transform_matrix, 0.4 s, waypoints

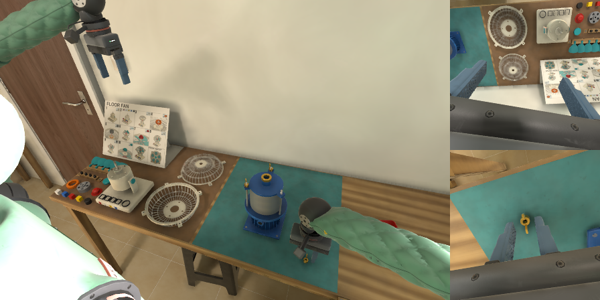R 578 -285 812, 0 0 -100, -17 99 0, 30. L 516 349 1334, 0 0 -100, 8 100 0, 110. Base. Camera 107 -363 1571, 64 49 -59, 56 -82 -8
right matrix: -0.986 -0.167 -0.001 0.578 -0.167 0.986 -0.003 -0.285 0.002 -0.003 -1.000 0.812; gripper: 0.030
left matrix: -0.997 0.076 0.002 0.516 0.076 0.997 -0.002 0.349 -0.002 -0.002 -1.000 1.334; gripper: 0.110
base: 0.000 0.000 0.000

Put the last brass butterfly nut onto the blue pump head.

right matrix: -0.986 -0.168 0.001 0.578 -0.168 0.986 -0.002 -0.285 0.000 -0.002 -1.000 0.794
left matrix: -0.998 0.063 -0.005 0.516 0.063 0.998 0.002 0.348 0.005 0.001 -1.000 1.334
